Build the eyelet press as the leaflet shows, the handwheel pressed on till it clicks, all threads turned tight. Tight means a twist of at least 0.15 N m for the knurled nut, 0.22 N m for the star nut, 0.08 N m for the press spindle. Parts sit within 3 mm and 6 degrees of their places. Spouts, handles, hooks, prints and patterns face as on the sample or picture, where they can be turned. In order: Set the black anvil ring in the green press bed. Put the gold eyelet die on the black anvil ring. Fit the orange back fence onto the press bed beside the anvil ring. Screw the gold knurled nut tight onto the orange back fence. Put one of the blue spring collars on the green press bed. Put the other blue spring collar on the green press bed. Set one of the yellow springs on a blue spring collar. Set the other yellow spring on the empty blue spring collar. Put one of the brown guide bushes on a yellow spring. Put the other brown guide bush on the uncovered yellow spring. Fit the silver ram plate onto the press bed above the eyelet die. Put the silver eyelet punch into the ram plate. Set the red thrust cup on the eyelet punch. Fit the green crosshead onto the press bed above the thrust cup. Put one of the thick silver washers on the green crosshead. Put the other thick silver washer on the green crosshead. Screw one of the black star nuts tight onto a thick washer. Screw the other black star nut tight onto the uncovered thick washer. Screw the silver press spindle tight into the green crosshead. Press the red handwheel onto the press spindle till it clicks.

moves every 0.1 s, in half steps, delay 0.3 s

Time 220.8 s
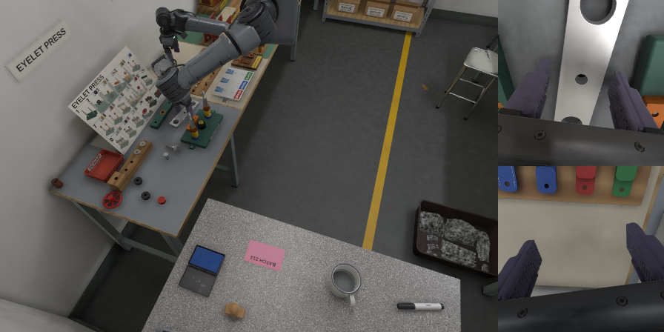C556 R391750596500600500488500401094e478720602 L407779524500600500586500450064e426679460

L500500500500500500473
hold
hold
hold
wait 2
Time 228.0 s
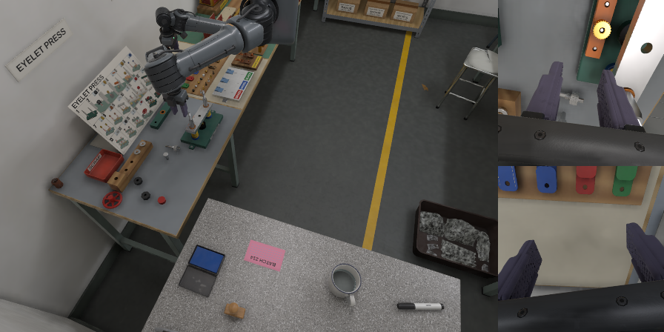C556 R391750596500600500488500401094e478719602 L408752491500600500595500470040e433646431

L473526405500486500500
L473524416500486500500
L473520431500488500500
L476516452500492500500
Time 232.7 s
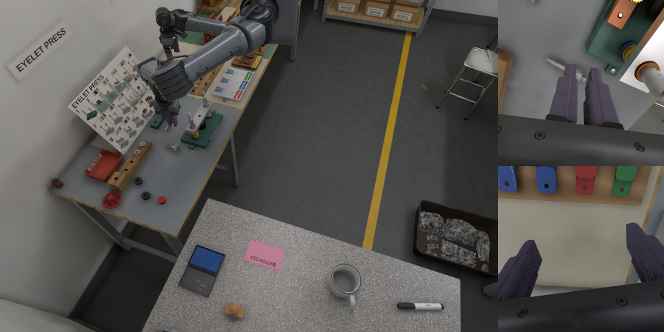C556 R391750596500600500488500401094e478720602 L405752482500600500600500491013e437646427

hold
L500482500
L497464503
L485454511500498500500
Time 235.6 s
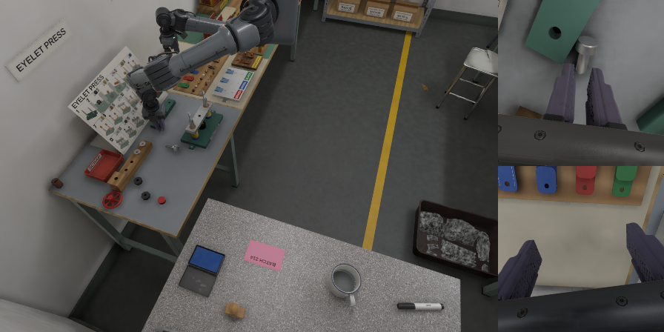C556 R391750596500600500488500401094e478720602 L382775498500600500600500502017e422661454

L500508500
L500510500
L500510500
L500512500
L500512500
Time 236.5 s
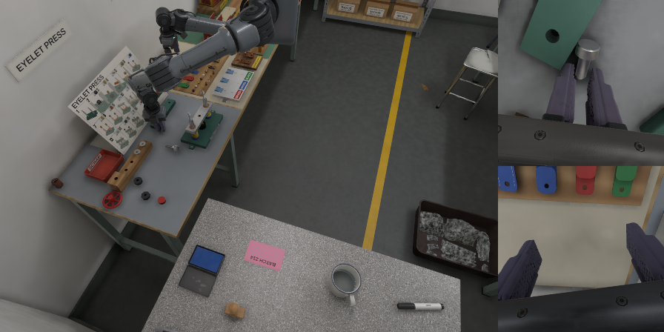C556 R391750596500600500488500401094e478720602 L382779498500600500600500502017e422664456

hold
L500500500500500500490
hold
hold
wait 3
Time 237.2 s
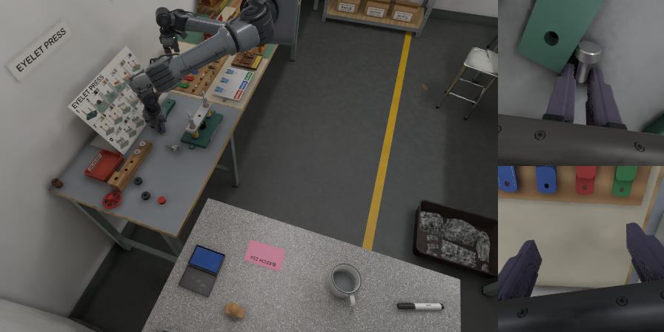C556 R391750596500600500488500401094e478720602 L382780497500600500600500502017e422664456

hold
hold
L508494497500496500500
L517488494499492502500e506486479
L523488490499490502500e508486475
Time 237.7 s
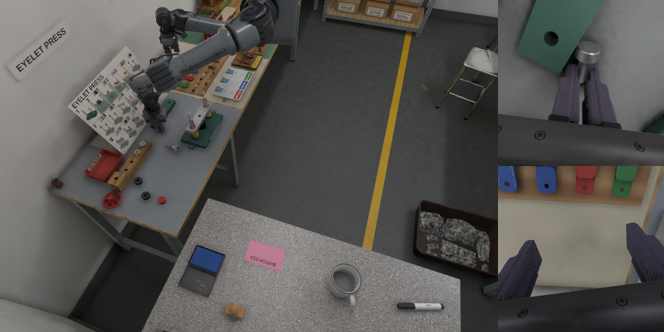C556 R391750596500600500488500401094e478720602 L382780498500600500600500502010e422664456

L525492486500486500500
L524494488501484498500
L526498489501486498500
L523502490500486500500
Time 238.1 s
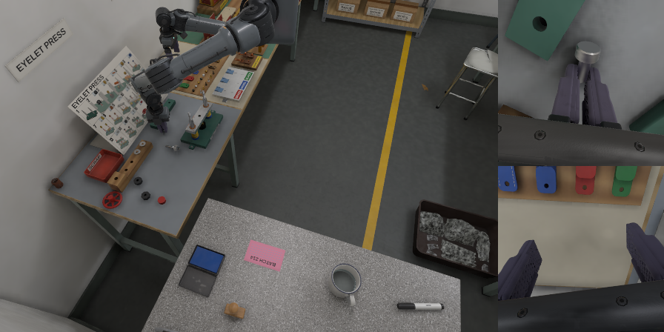C556 R391750596500600500488500401094e478720602 L386778496499600500599501510010e423662451

L523504490500486500500
L518508492502488501500
L513510494500492500500
L508506497
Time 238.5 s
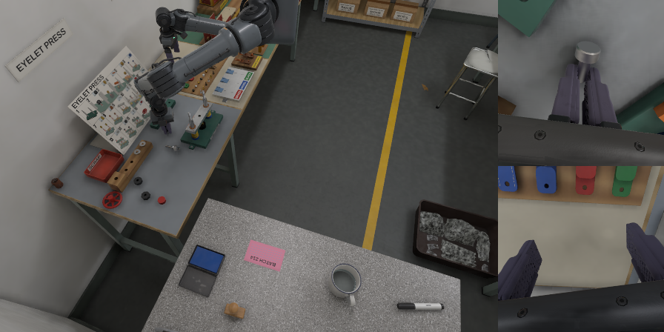C556 R391750596500600500488500401094e478720602 L392778493500600500598500521010e426663446

hold
hold
hold
L498504499
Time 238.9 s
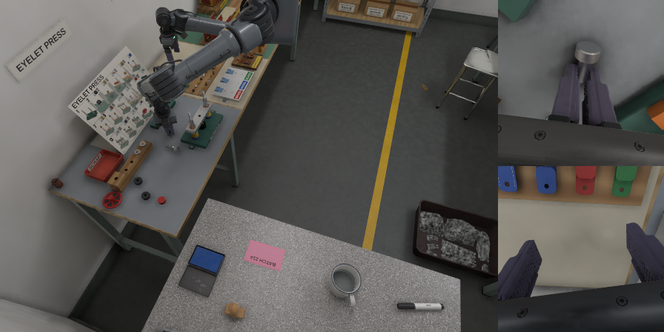C556 R391750596500600500488500401094e478720602 L394780492500600500597500525010e427664445

L498506499502500501527
L500504500
hold
hold
hold
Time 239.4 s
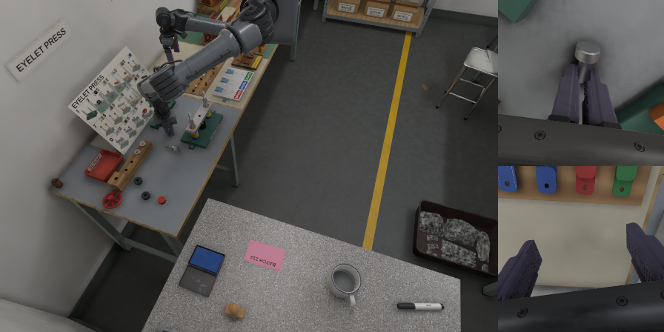C556 R391750596500600500488500401094e478720602 L393780492500600500597500525010e427664445

hold
hold
hold
hold
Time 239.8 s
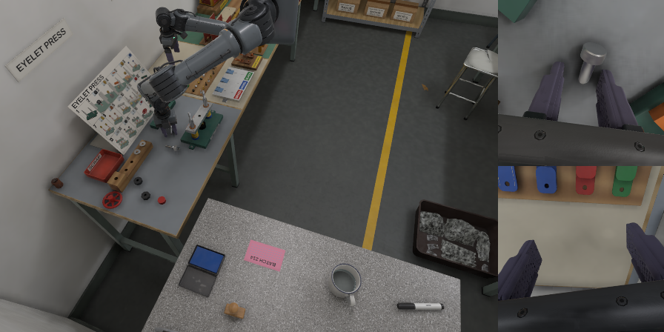C556 R391750596500600500488500401094e478720602 L393781492500600500597500525037e427664445

hold
L502498501500504500504
L501498503500508500500
L502498507500510500500
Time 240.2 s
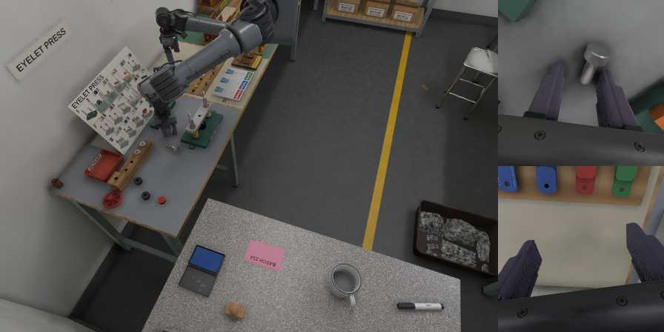C556 R391750596500600500488500401094e478720602 L393781492500600500597500525037e427664445

L501496513500512500500
L500496522500512500500
L499496530500512500500
L498498533500508500500
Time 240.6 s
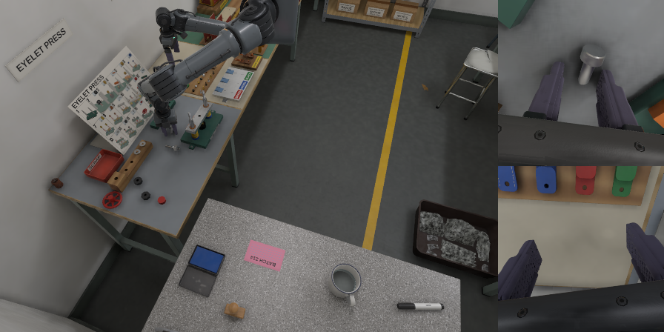C556 R391750596500600500488500401094e478720602 L394780494500600500598500518041e426664446

L498498533500504500500
L498500527
L498500521
hold
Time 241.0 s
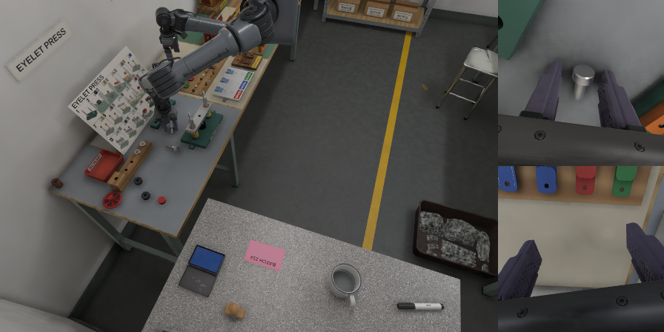C556 R391750596500600500488500401094e478720602 L393779501500600501599500511041e424664451

hold
L500500500500502500471
hold
L499500502500500500500
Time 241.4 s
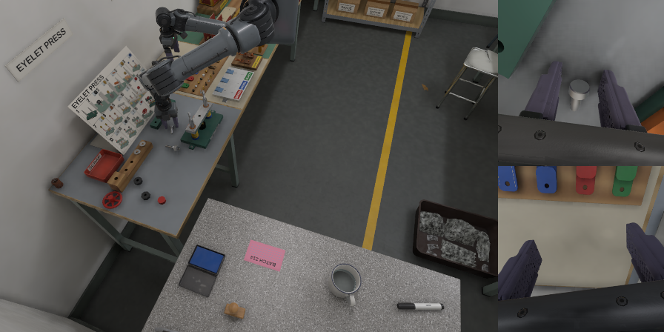C556 R391750596500600500488500401094e478720602 L393779503500600500599500511041e423664453

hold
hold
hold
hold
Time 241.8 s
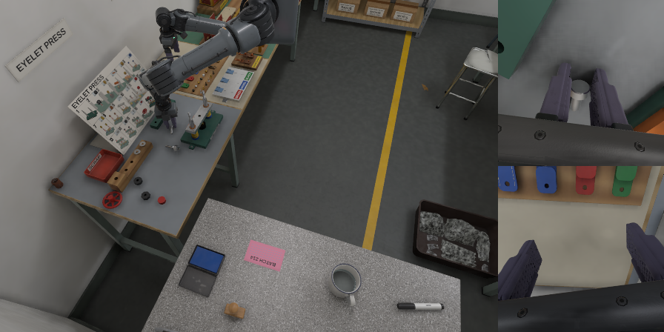C556 R391750596500600500488500401094e478720602 L393779504500600500599500511020e423664453

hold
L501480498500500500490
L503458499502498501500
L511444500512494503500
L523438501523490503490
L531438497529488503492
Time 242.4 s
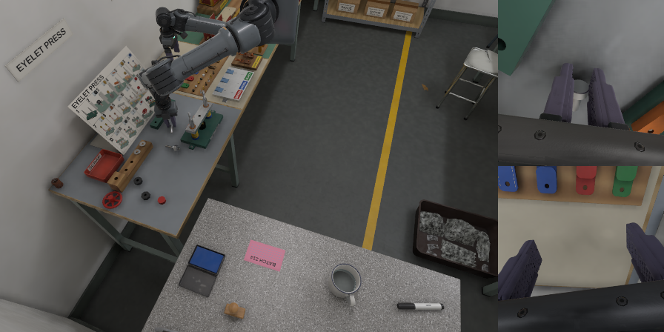C556 R391750596500600500488500401094e478720602 L393775504499600501599500511021e423662451

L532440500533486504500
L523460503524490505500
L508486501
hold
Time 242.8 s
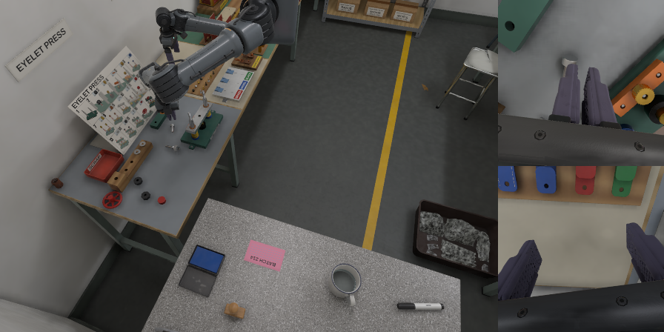C556 R391750596500600500488500401094e478720601 L399761503495598521598500520013e434657432

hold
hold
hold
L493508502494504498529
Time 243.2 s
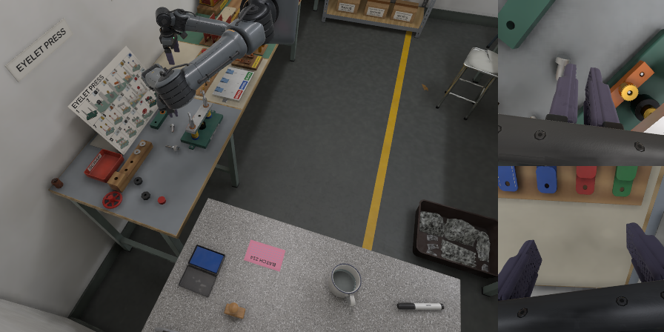C556 R391750596500600500488500401094e478720602 L400759504494597525598501522013e436656429

L485518505489508496500
L475534509482514497500
L468552509477516497500
L476564508482512497500
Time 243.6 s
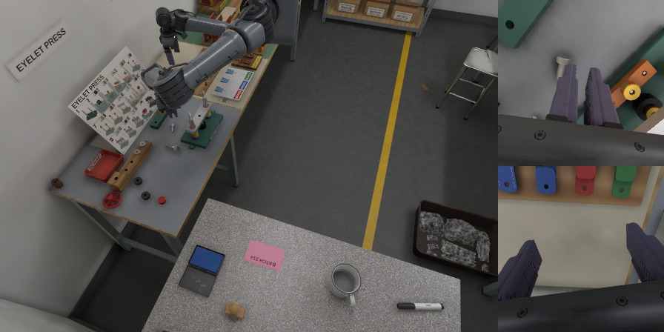C556 R391750596500600500488500401094e478720602 L399761504496598521598500519013e433657433

L488568504490506498500
L498556499494504500500
L500538500
L497518501
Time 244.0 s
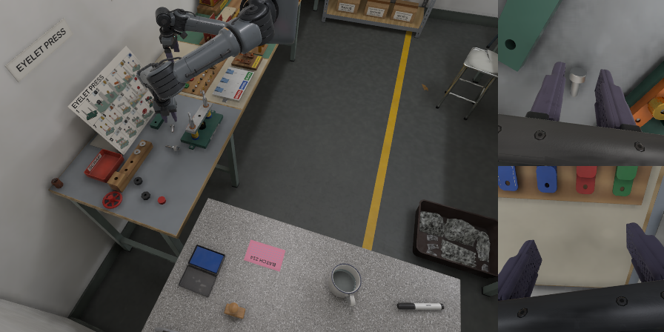C556 R391750596500600500488500401094e478720602 L394775506500600509600499510042e425663447

hold
hold
L500500500502500501467
L500500500
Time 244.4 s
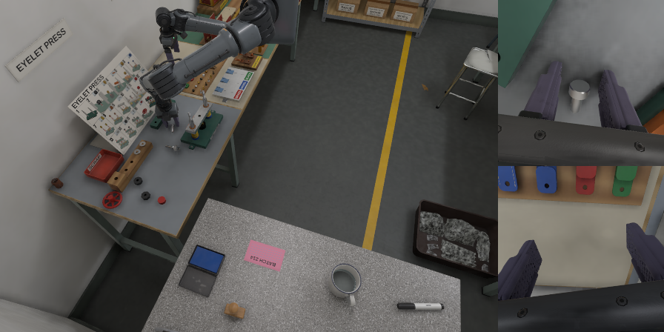C556 R391750596500600500488500401094e478720602 L394780506500600508600500509042e425666450

hold
hold
hold
hold
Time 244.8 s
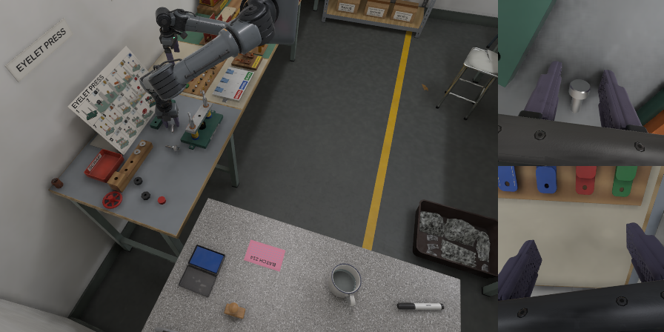C556 R391750596500600500488500401094e478720602 L394780506499600508600500509039e425666449

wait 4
L500492500
L500484500
L500482500
L500484500
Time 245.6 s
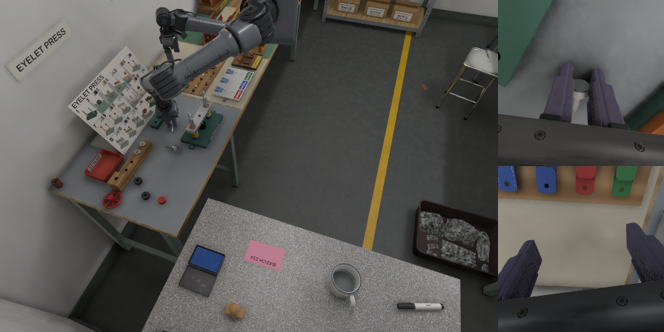C556 R391750596500600500488500401094e478720602 L394780506499600508600500509020e425665449

L500490500
hold
hold
L500480500500498500500
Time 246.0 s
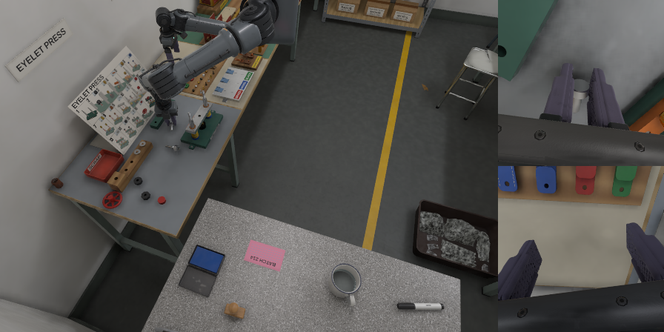C556 R391750596500600500488500401094e478720602 L394776506499600508600500509020e425664448

L504458501502498501500
L512444498513494501500
L524442499525490503500
L531442497531486504500
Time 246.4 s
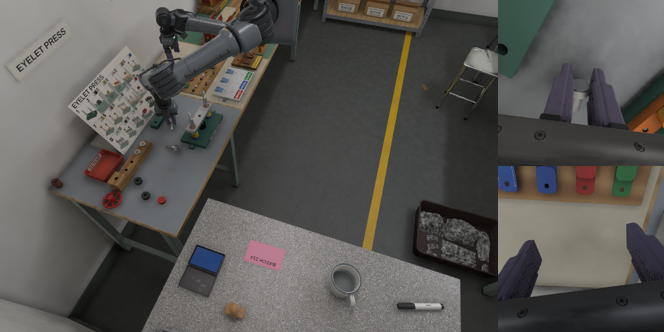C556 R391750596500600500488500401094e478720602 L394773506499600509600500510020e426661446

L533442498533486504500
L532442502534486507500
L532442500534486507500
L531442497534486507500
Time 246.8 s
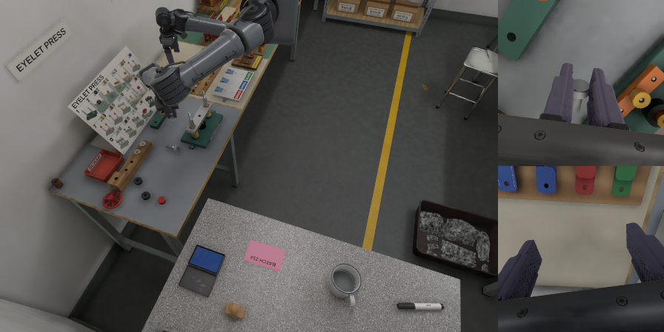C556 R391750596500600500488500401094e478720601 L399760505495596526598500518020e438657428

L531442497533486509500
L529450498532486511500
L530460499534486511500
L531466497533486513500
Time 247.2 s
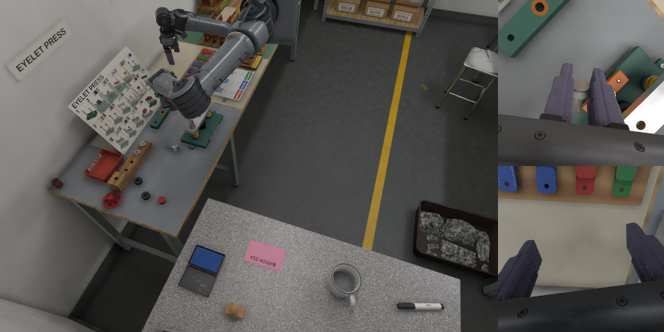C556 R391750596500600500488500401094e478720601 L406747505485586549596500529020e456654413

L529470497532486513500
L527472496532486513500
L527472496531486514500
L530476495530484516500
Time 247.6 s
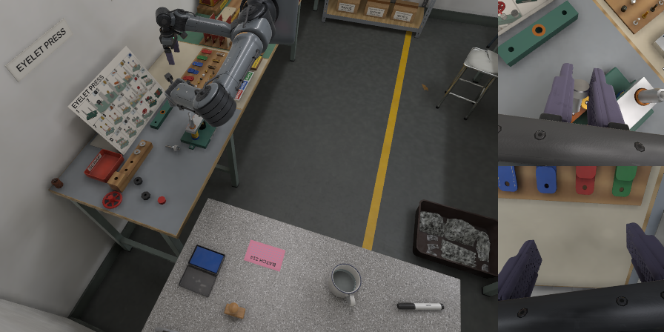C556 R391750596500600500488500401094e478720602 L413738505472570566592500539020e473651406

L529482492530484516500
L526490493529486518500
L526500493529486520500
L527512491529486520500
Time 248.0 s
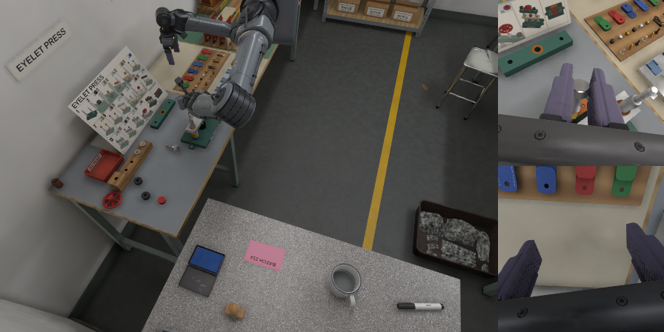C556 R391750596500600500488500401094e478720602 L420732504457549576587500550020e483649403

L527524491527486519500
L524536492523486518500
L519544495520488514500
L512540498512494509500
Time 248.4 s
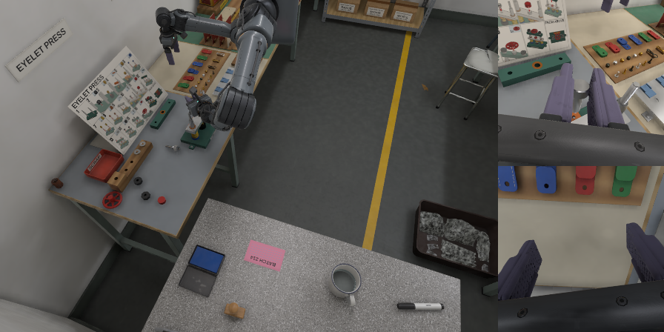C556 R391750596500600500488500401094e478720602 L426734502444525579581500558020e479657405

L504532500505498504500
L499516497
hold
L498500499
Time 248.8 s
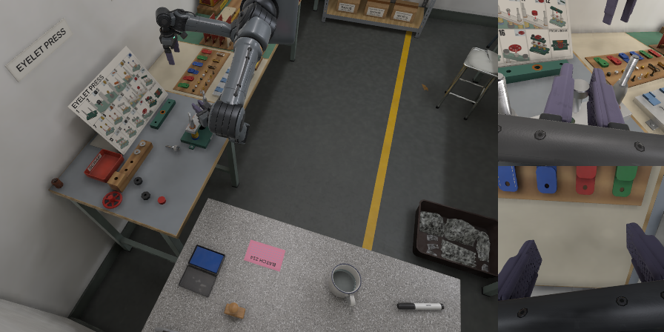C556 R391750596500600500488500401094e478720602 L430742501437511577577500563020e473671410

hold
hold
L499504502
L499510502
L499512502
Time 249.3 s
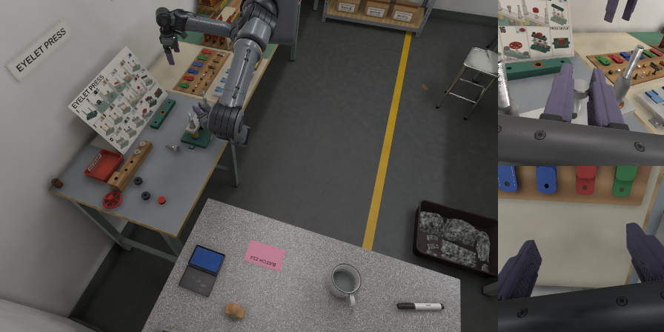C556 R391750596500600500488500401094e478720602 L430744500437510577577500563020e473671410

L500510500
L500510500
L500510500
L500512500
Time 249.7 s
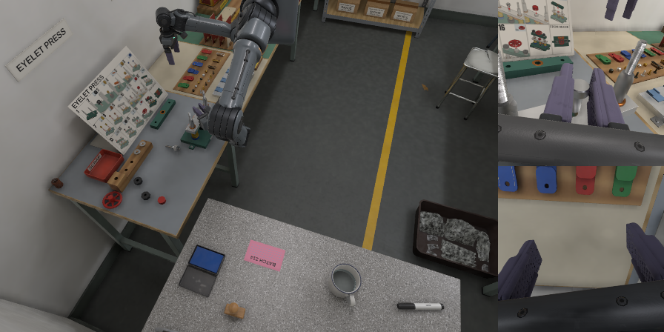C556 R391750596500600500488500401094e478720602 L430746501437510577577500563020e473673411

L500512500
L500510500
L499510502
L499510502
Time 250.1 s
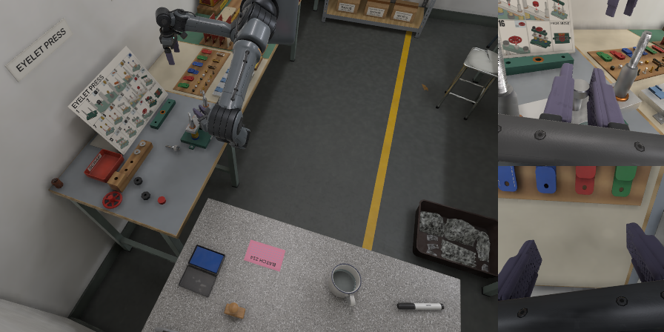C556 R391750596500600500488500401094e478720602 L430749501437510577577500563020e472675412

L500510500
L500510500
L500510500
L500510500
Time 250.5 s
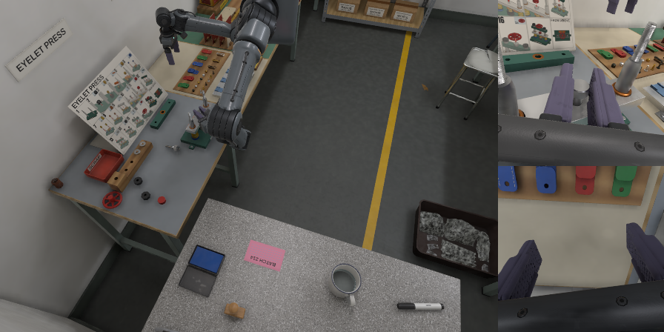C556 R391750596500600500488500401094e478720602 L429751501437510577577500563020e472677414

L500510500
L500510500
L500510500
L500510500
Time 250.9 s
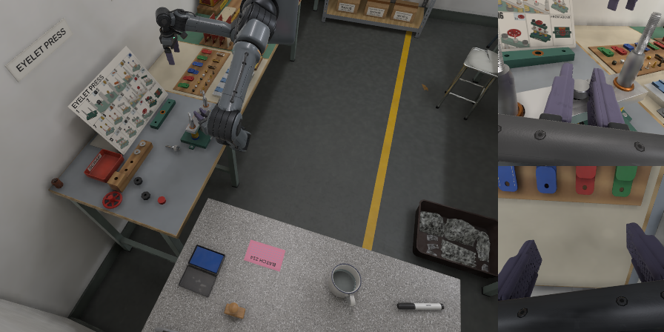C556 R391750596500600500488500401094e478720602 L429753501437510577577500563020e471679414

hold
L500500500
hold
hold
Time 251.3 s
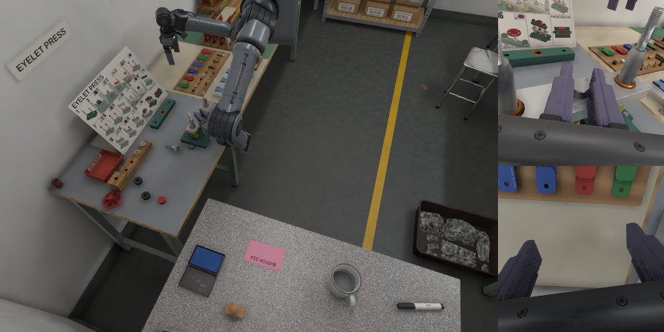C556 R391750596500600500488500401094e478720602 L429754501437509577577500563020e471680415

hold
hold
hold
L500500500500500500512
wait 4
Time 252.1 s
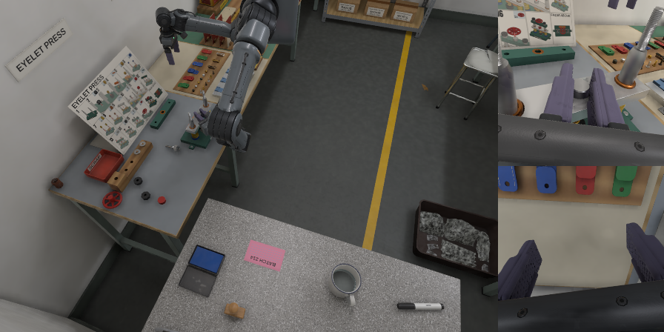C556 R391750596500600500488500401094e478720602 L429754501437510577577500563020e471679415

hold
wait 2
L500482500
L503462497498498499500
L514454482493498495500
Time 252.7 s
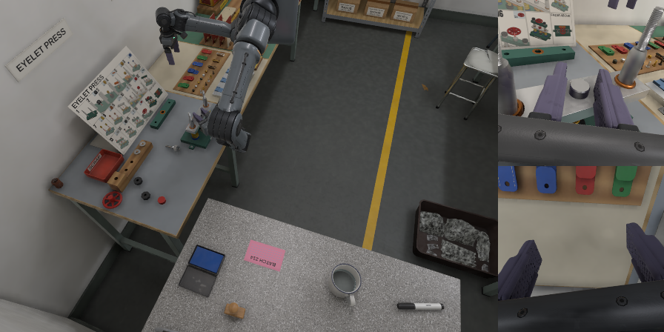C556 R391750596500600500488500401094e478720602 L429754501437510577577500563032e471679415

L525458465487500489518
L532474442481502484500
L536492424476502480500
L530508413474500479500
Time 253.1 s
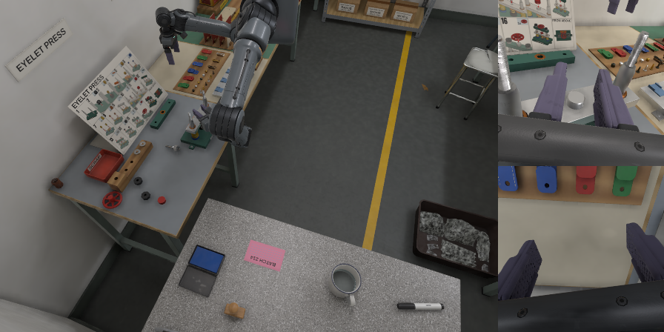C556 R391750596500600500488500401094e478720602 L432745497437517576577500564032e476667408

L517520408472500478500
L499526405473500476500
L484528405473500476500
L471530409473500476500
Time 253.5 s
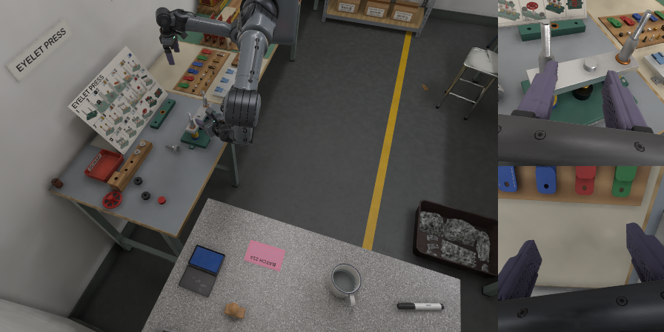C556 R391750596500600500488500401094e478720602 L439746478442542570577500564050e490647402

L461530414473500476500
L453528417471500476500
L449528417471500476500
L445528420470500477500
